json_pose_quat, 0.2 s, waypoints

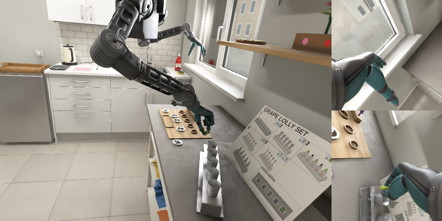R 420 -329 126, 32 -28 -90, 68 74 1, 4, tips 16 33 124, 16 61 125, 7 44 68, -10 41 60. L 323 499 383, 0 0 -100, -100 0 0, 96, tips 15 12 123, 21 -106 124, 4 -106 125, -13 -107 122. Base. Camera 334 -1195 553, -12 92 -37, 98 16 8
{"right": {"position": [0.420, -0.329, 0.126], "rotation": [0.207, 0.356, 0.908, -0.076], "gripper": 0.004, "thumb": [0.016, 0.033, 0.124], "index": [0.016, 0.061, 0.125], "middle": [0.007, 0.044, 0.068], "ring": [-0.010, 0.041, 0.060]}, "left": {"position": [0.323, 0.499, 0.383], "rotation": [0.000, -0.707, 0.707, -0.001], "gripper": 0.096, "thumb": [0.015, 0.012, 0.123], "index": [0.021, -0.106, 0.124], "middle": [0.004, -0.106, 0.125], "ring": [-0.013, -0.107, 0.122]}, "base": [0.000, 0.000, 0.000]}

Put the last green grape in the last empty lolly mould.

{"right": {"position": [0.440, -0.354, 0.130], "rotation": [0.256, 0.400, 0.873, -0.113], "gripper": 0.000, "thumb": [0.017, 0.038, 0.123], "index": [0.017, 0.056, 0.124], "middle": [0.007, 0.044, 0.067], "ring": [-0.010, 0.041, 0.059]}, "left": {"position": [0.323, 0.499, 0.384]}}
